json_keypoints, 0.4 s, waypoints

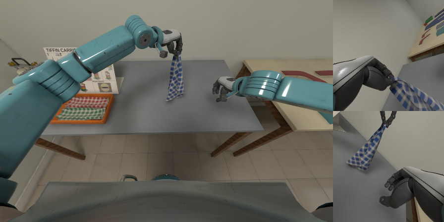R 487 -237 222, 14 0 -99, 99 6 14, 29, tips 15 25 124, 21 69 125, 4 69 125. L 649 -48 338, 33 -30 -89, -66 61 -45, 0, tips 16 -47 122, 22 -58 126, 5 -50 124. Base. Head 0 55. Camera 127 0 610, 57 0 -82, 0 -100 0
{"right": {"points": [470.5, -238.0, 340.9, 463.2, -239.0, 218.7, 511.2, -236.0, 225.4], "thumb": [14.8, 25.0, 124.4], "index": [21.0, 68.6, 125.4], "middle": [4.0, 68.6, 125.0]}, "left": {"points": [609.2, -11.8, 445.2, 642.1, -41.9, 333.4, 655.2, -54.1, 342.3], "thumb": [16.4, -46.5, 121.9], "index": [21.8, -57.5, 126.4], "middle": [5.0, -50.5, 123.6]}, "base": [0.0, 0.0, 0.000], "head": [0.001, 0.961]}

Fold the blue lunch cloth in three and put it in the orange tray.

{"right": {"points": [470.3, -237.6, 340.8, 462.8, -238.7, 218.5, 511.1, -235.6, 225.3], "thumb": [14.8, 25.4, 124.4], "index": [20.6, 68.0, 125.4], "middle": [4.1, 68.7, 124.9]}, "left": {"points": [590.7, 15.3, 409.1, 618.9, -10.7, 295.0, 632.6, -22.9, 302.9], "thumb": [19.3, -68.8, 110.1], "index": [18.9, -34.0, 115.2], "middle": [4.9, -44.4, 120.5]}, "head": [0.001, 0.960]}
